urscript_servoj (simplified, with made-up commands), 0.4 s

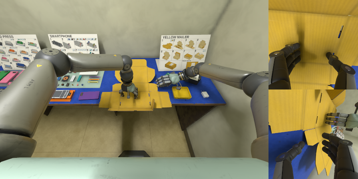R joints 81 41 -114 59 -27 58 28, 635 -201 54, -1 83 -56, -24 54 80, 49, tips 0 -34 145, 23 33 146, 0 33 147, -23 33 147. L joints 89 13 -109 82 -69 -1 70, 558 38 21, 6 -2 -100, 0 100 -2, 73, tips 0 46 145, 23 -45 146, 0 -45 147, -23 -45 147. Torso joints 723. Base. Head 0 52. Camera 129 -2 643, 61 0 -79, 0 -100 0
right: servoj([1.4123, 0.7208, -1.9834, 1.0378, -0.4685, 1.0057, 0.4944])
right: rq_move(155)
right: set_thumb([0.000, -0.034, 0.145])
right: set_index([0.023, 0.033, 0.146])
right: set_middle([0.000, 0.033, 0.147])
right: set_ring([-0.023, 0.033, 0.147])
left: servoj([1.5545, 0.2245, -1.8982, 1.4355, -1.1981, -0.0230, 1.2193])
left: rq_move(107)
left: set_thumb([0.000, 0.046, 0.145])
left: set_index([0.023, -0.045, 0.146])
left: set_middle([0.000, -0.045, 0.147])
left: set_ring([-0.023, -0.045, 0.147])
set_torso([0.723])
set_base([0.000, 0.000, 0.0000])
set_head([0.0008, 0.9074])

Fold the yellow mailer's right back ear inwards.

right: servoj([1.4006, 0.6435, -1.9580, 1.0117, -0.4667, 0.9623, 0.5066])
right: rq_move(156)
right: set_thumb([0.000, -0.034, 0.146])
left: servoj([1.5411, 0.2247, -1.9074, 1.4349, -1.1827, -0.0387, 1.2161])
left: rq_move(101)
left: set_thumb([0.000, 0.049, 0.146])
left: set_index([0.023, -0.050, 0.147])
set_base([0.000, 0.000, 0.0005])
